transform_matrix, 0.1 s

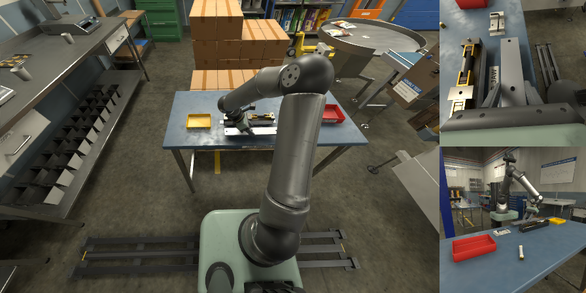R 526 -36 45, 0 -64 -77, -100 0 0, 50. Base. Camera 5 148 632, 58 -1 -81, -2 -100 0
matrix: -0.005 -1.000 0.001 0.526 -0.767 0.003 -0.642 -0.036 0.642 -0.004 -0.767 0.045; gripper: 0.050
base: 0.000 0.000 0.000

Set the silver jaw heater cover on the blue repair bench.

matrix: -0.004 -1.000 0.000 0.522 -0.767 0.004 -0.642 -0.035 0.642 -0.002 -0.767 0.024; gripper: 0.039
